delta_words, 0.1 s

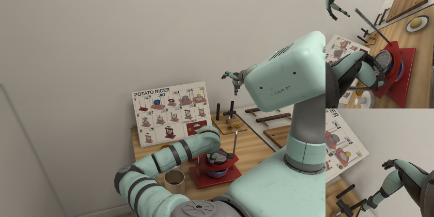R 320 475 1015, -9 90 42, -36 -43 83, 81, tips 13 -21 98, 18 99 98, 4 100 99. L 167 631 639, -3 100 -1, -38 -2 -92, 0, tips 13 -27 91, 17 -38 90, 6 -38 53. Base. Camera 745, -3 50 86, 100 7 0

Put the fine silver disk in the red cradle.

R right 0t500500499m500500500 L down 11t503485490i504516484m500500500 B500500500
